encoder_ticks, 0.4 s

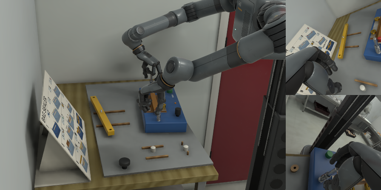R joints 44 52 -54 87 102 -99 -114, 471 -234 135, -3 0 -100, -89 46 3, 41, tips 17 18 124, 26 75 125, 6 75 125, -13 40 66. L joints 61 94 -93 127 51 -22 36, 499 251 208, 0 0 -100, -82 57 0, 28, tips 17 -24 124, 26 -69 124, 6 -69 124, -13 -40 67. Torso joints 850. Base. Camera 591 1430 840, -4 -90 -44, -100 3 3
2549,2643,1433,3040,3207,924,754,41,17,18,124,26,75,125,6,75,125,-13,40,66,2742,3115,985,3497,2628,1800,2454,28,17,-24,124,26,-69,124,6,-69,124,-13,-40,67,850,0,0,2048

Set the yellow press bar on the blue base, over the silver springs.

2566,2636,1483,3024,3247,989,932,41,17,18,124,26,76,125,6,75,125,-13,41,66,2742,3114,985,3495,2630,1800,2453,28,16,-24,124,25,-69,125,6,-69,124,-13,-40,66,850,0,0,2048
